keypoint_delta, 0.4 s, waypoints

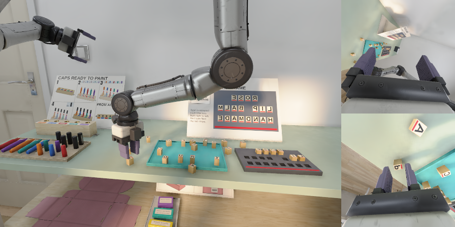R -140 303 598, 0 100 0, 65 0 76, 32. L -351 -44 862, 85 42 31, 40 -91 12, 94. Base. Camera 1151, 0 27 96, 100 0 0

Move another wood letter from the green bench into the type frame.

R501508500 L500500500 B500500500
